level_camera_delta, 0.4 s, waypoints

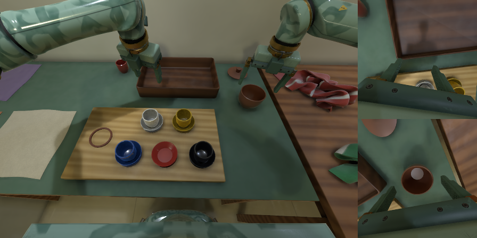R 281 335 373, 0 100 -1, 94 0 -34, 110. L -106 313 391, 5 98 19, 93 3 -36, 73. Base. Head 0 56. Camera 437, 0 83 56, 100 0 0

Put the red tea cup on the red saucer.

R500500500 L386499623520482493500 B500500500
